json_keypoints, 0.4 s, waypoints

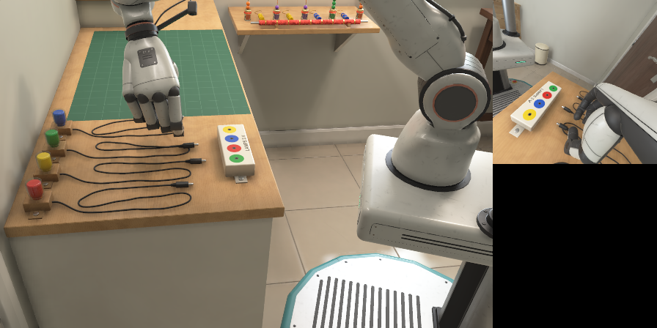R 583 71 50, -18 -11 -98, -43 90 -2, 7, tips 25 46 155, 25 87 156, 9 61 106, -14 57 94, -30 55 85. Base. Camera 252 866 562, 18 -80 -57, -97 -25 4
{"arm": {"points": [604.5, 84.0, 167.4, 588.8, 58.7, 50.4, 577.3, 83.2, 49.8], "thumb": [24.8, 46.0, 154.6], "index": [25.2, 87.2, 156.3], "middle": [9.1, 61.4, 105.8], "ring": [-13.8, 57.0, 93.6], "little": [-30.4, 55.2, 84.9]}, "base": [0.0, 0.0, 0.000]}

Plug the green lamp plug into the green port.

{"arm": {"points": [591.5, 82.9, 118.6, 575.0, 58.1, 1.6, 564.2, 82.6, 1.0], "thumb": [24.7, 45.9, 154.6], "index": [25.3, 87.1, 156.6], "middle": [9.0, 61.4, 105.9], "ring": [-13.8, 57.1, 93.7], "little": [-30.0, 56.0, 84.7]}, "base": [-0.2, -0.1, 0.000]}
